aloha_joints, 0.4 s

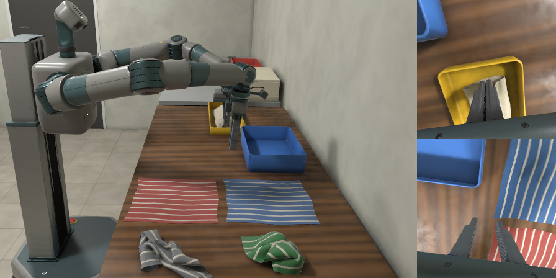R joints 111 32 -115 69 -66 89 33, 712 -287 128, -9 0 -100, -1 -100 0, 40. L joints 104 22 -112 75 -77 82 -41, 718 169 44, 0 11 -99, -100 2 0, 2. Torso joints 567. Base. Camera 593 -1603 676, 2 93 -37, 100 -1 2
[1.812, 0.381, -1.957, 1.311, -1.349, 1.426, -0.718, 0.01, 1.943, 0.555, -2.001, 1.207, -1.154, 1.553, 0.576, 0.31, 0.567, 0.000, 0.000, 0.000]

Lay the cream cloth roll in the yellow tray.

[1.828, 0.387, -1.951, 1.325, -1.341, 1.440, -0.712, 0.03, 1.943, 0.555, -2.001, 1.207, -1.154, 1.553, 0.576, 0.31, 0.567, 0.000, 0.000, 0.000]
